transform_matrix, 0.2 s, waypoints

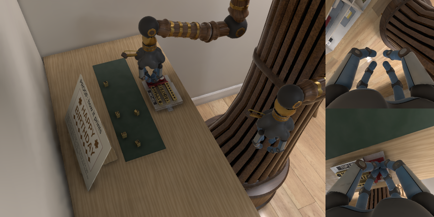R 462 -265 860, 0 0 -100, -91 -41 0, 7, tips 0 -13 178, 14 0 178, 0 13 178, -14 0 178. L 177 240 835, 0 0 -100, -1 -100 0, 34, tips 0 27 179, 27 0 179, 0 -27 178, -27 0 179. Base. Camera 826 639 1844, -27 -57 -78, -91 42 0
right matrix: 0.411 -0.912 -0.002 0.462 -0.912 -0.411 0.001 -0.265 -0.001 0.001 -1.000 0.860; gripper: 0.007; thumb: 0.000 -0.013 0.178; index: 0.014 0.000 0.178; middle: 0.000 0.013 0.178; ring: -0.014 0.000 0.178
left matrix: 1.000 -0.008 0.002 0.177 -0.008 -1.000 -0.002 0.240 0.002 0.002 -1.000 0.835; gripper: 0.034; thumb: 0.000 0.027 0.179; index: 0.027 0.000 0.179; middle: 0.000 -0.027 0.178; ring: -0.027 0.000 0.179
base: 0.000 0.000 0.000

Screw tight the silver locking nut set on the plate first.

right matrix: 0.746 -0.666 -0.002 0.462 -0.666 -0.746 0.000 -0.265 -0.002 0.002 -1.000 0.862; gripper: 0.021; thumb: 0.000 -0.021 0.179; index: 0.020 0.000 0.178; middle: 0.000 0.020 0.178; ring: -0.020 0.000 0.178
left matrix: 1.000 -0.008 0.002 0.177 -0.008 -1.000 -0.003 0.240 0.002 0.003 -1.000 0.835; middle: 0.000 -0.027 0.179
